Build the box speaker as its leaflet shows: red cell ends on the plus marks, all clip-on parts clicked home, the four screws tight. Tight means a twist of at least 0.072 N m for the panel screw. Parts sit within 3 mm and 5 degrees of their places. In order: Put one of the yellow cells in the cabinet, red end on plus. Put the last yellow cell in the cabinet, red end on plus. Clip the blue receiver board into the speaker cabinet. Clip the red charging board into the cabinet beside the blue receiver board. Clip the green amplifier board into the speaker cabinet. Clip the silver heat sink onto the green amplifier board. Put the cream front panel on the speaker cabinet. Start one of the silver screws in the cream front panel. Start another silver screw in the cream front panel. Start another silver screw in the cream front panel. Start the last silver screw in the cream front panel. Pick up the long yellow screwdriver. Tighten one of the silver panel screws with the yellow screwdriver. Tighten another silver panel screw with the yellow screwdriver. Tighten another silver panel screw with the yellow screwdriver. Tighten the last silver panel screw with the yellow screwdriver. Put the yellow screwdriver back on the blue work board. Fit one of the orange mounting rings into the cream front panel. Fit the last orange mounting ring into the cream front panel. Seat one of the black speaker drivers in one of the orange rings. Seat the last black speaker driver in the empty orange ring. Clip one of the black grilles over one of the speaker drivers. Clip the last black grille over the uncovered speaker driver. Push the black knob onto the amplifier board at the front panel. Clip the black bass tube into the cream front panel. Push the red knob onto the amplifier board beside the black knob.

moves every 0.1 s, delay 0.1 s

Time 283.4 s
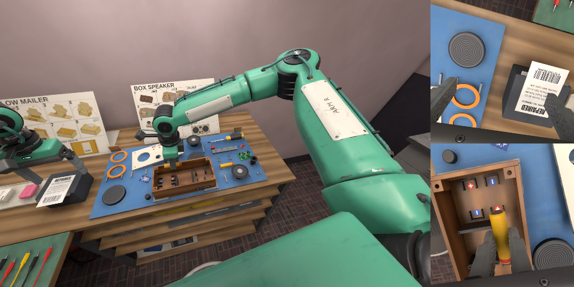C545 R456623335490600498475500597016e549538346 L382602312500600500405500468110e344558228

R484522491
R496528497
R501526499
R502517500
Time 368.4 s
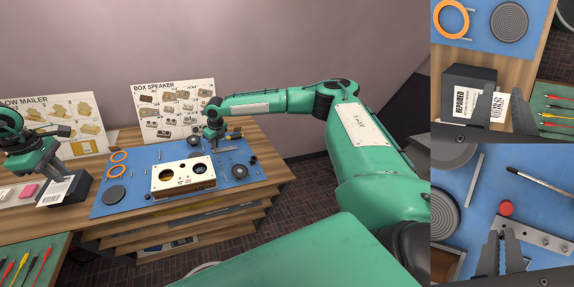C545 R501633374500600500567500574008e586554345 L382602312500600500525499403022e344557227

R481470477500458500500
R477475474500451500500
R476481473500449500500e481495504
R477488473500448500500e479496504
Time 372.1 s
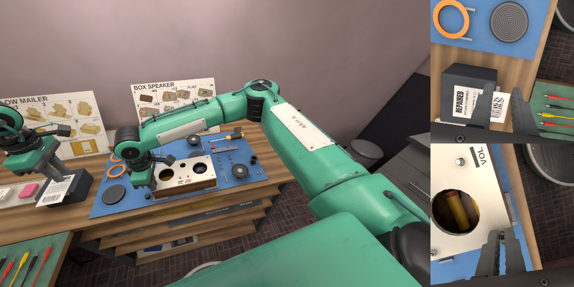C545 R447625315500600500514500401008e534555345 L382602312500600500525500403022e344557228

R501499499
hold
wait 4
R501500499500511500500
R501501500500524500500
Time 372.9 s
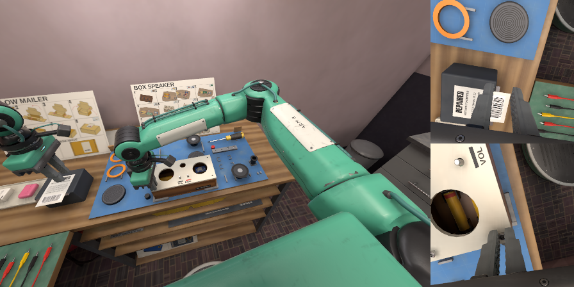C545 R447625315500600500512500401008e534555345 L382602312500600500525499403022e344557228

R501501500500539500500
R501501500500551500500e500500500
R501501500500557501500
R501501500500558500500
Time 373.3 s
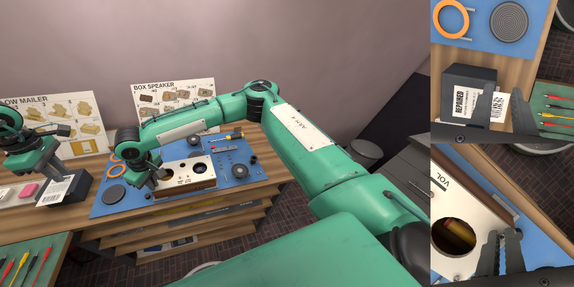C545 R447625315500600500452500412008e534555345 L382602312500600500525500403022e344557228

R501501500500558500500e499502500
R501501499500558500500
R501501499500558501500e500500500
R501501499500558501500
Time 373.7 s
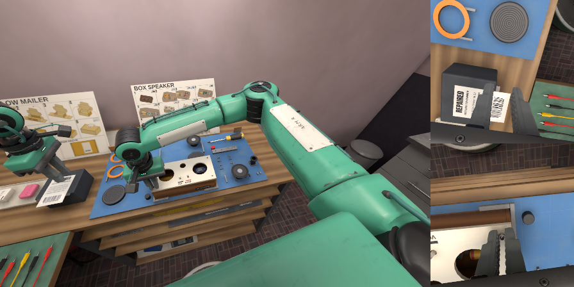C545 R447625315500600500402500479008e534556345 L382602312500600500525500403022e344557228

R501501499500557500500e500499500
R501501499499557500500
R501501499499557500500
R501501499500557500500e500499500
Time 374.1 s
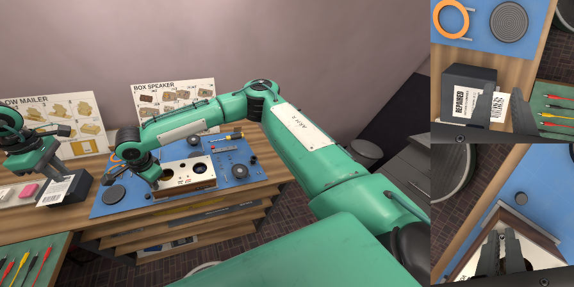C545 R447625315500600500419500559008e534555345 L382602312500600500525500403022e344557228

R501501499500558500500
R501501499500558501500
R501501499500558501500e500500500
R501501499499557500500
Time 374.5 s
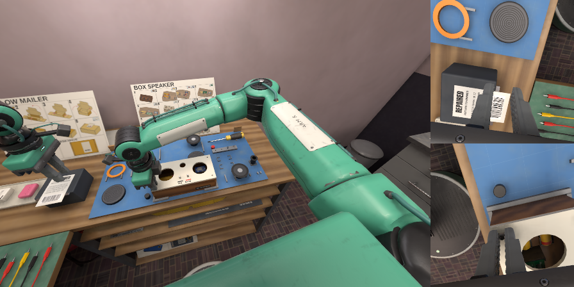C545 R447625315499600500491499600008e534554345 L382602312500600500525500403022e344557228

R501502499499558500500
R501502499500558500500e500499500
R501502499500558501500
R501502499500558501500
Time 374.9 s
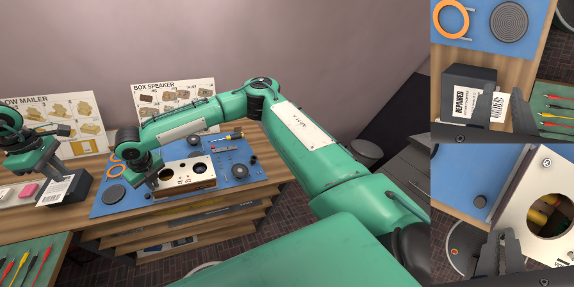C545 R447625315500600500576500564008e534553345 L382601312500600500525500403022e344557228

R501502499500558500500e499501500
R501502499499557500500
R501502499499558501500e500500500
R501502500500558501500
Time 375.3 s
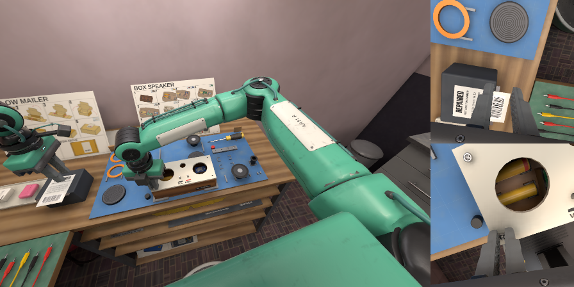C545 R447625315500600500599501485008e534553345 L382602312500600500525500403022e344557228

R501502500500558500500
R501502500500554500500e497499499
R501502499500533500500
R501502499500513500500
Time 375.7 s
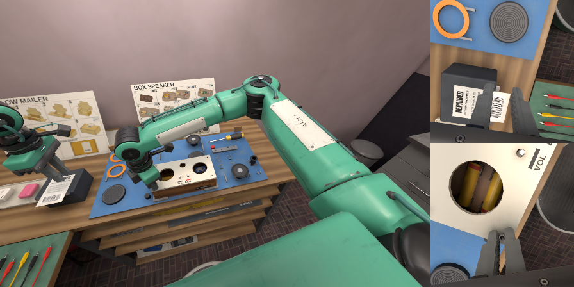C545 R447625315500600500567500426008e533552345 L382602312500600500525500403022e344557228

hold
hold
R501501499
R501500499500500500514
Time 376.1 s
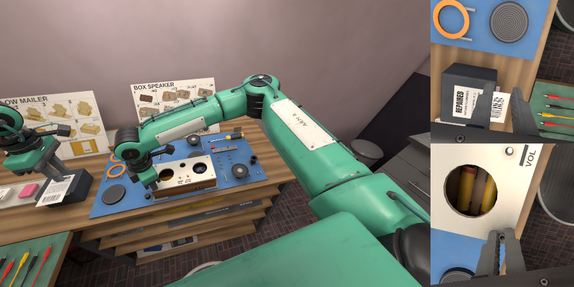C545 R447625315500600500563500423008e533551345 L382602312500600500525500403022e344557228

hold
hold
hold
R502498500
R502493500
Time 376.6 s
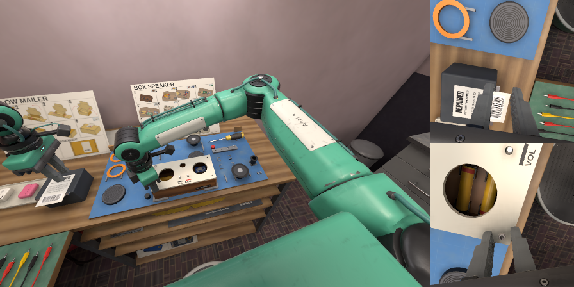C545 R447625315500600500563500423022e533551345 L382602312500600500525500403022e344557228

R503488501500497500500
R509485507500488500500
R519484515500477500503
R530490525500464500500e535497507
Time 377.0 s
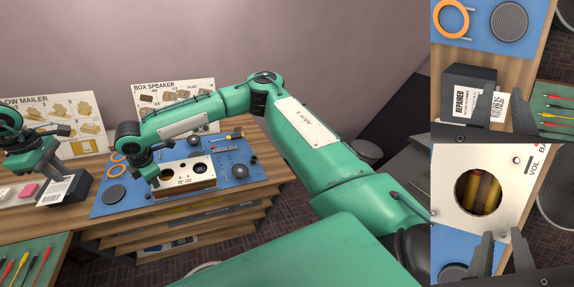C545 R449620317500600500572500431022e536550345 L382602312500600500525500403022e344557228

R537498531500454500500e541501507
R540502534500450500500e545506506
R541502535500449500500e546507504
R540502534500448500500e543505501
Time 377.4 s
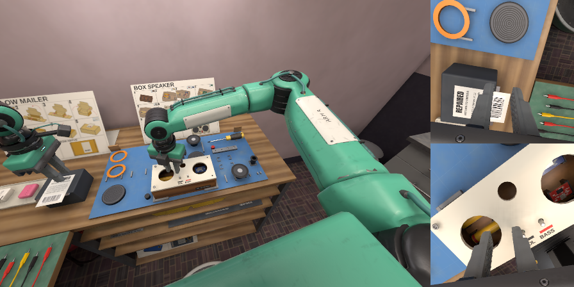C545 R466620333499600500600501501025e558551348 L382602312500600500525499403022e344557228

R540502534500448499500e541504499
R540502535501448499500e539504497
R540502535501448500500e538506496
R541503535500448500500e538505494
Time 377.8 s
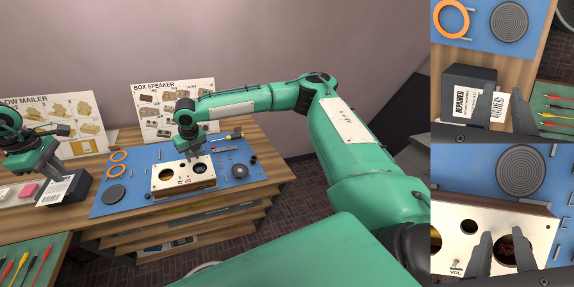C545 R483621348499600500571500570025e576552347 L382602312500600500525499403022e344557228

R541504535500448500500e534504493
R540505534501448500500e533505492
R539506534501449500500
R540513534501448499500
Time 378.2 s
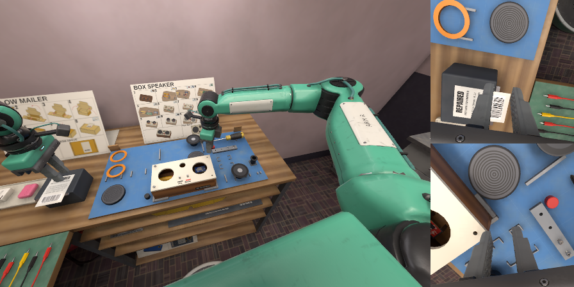C545 R498623361499600500512500599025e587553345 L382601312500600500525500403022e344557228

R539517533501450499500
R535518530500455500500e516508494
R528516524500464500500
R519511516501475500500
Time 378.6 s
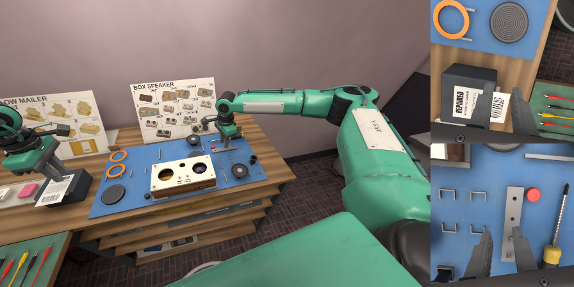C545 R514630376500600499441501581025e599557341 L382601312500600500525499403022e343557228

R512506510501484500500
R506502504501492500500
hold
hold
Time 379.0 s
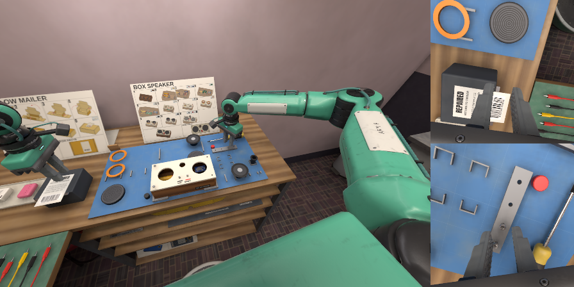C545 R517632379500600500430500571025e600558340 L382601312500600500525500403022e343557228

R500502499e496498502 Le500495501
R500505499
R500510499
R500514499
